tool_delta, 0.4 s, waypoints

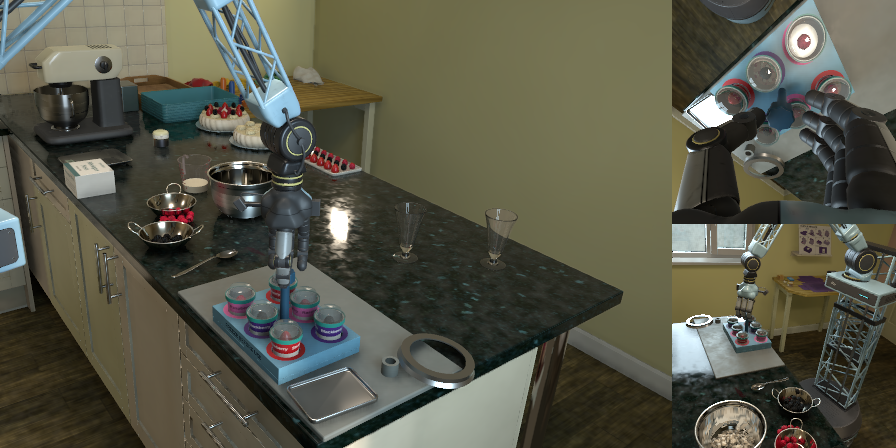R -69 608 1140, 1 100 -1, 3 1 100, 50, tips 0 -38 176, 30 36 178, 0 36 178, -30 35 178. Camera 782, 2 41 91, 100 -5 0

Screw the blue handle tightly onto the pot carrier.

R498500500499500394499t500500499i500500500m500500500r500500500
